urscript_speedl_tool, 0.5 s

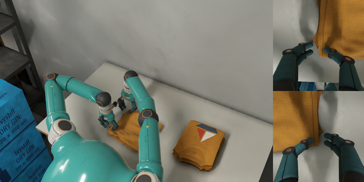R -115 1287 1180, -16 99 -4, -79 -10 60, 30, tips 0 -24 146, 12 23 147, -12 23 147. L -206 1288 1062, 0 99 11, 80 6 -60, 29, tips 0 24 145, 12 -23 146, -12 -22 146. Camera 1327, -3 70 72, 100 5 0

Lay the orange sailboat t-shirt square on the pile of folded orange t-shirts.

speedl(in_tool([-0.002, 0.000, 0.014, 0.00, 0.00, 0.00]), a=5) # right
rq_move(195) # right
set_thumb([0.000, 0.000, 0.000]) # right
set_index([0.000, 0.000, 0.000]) # right
set_middle([0.000, 0.000, 0.000]) # right
speedl(in_tool([-0.001, -0.001, 0.016, -0.02, -0.01, 0.00]), a=5) # left
rq_move(196) # left
set_thumb([0.000, 0.000, 0.000]) # left
set_index([0.000, 0.000, 0.000]) # left
set_middle([0.000, 0.000, 0.000]) # left
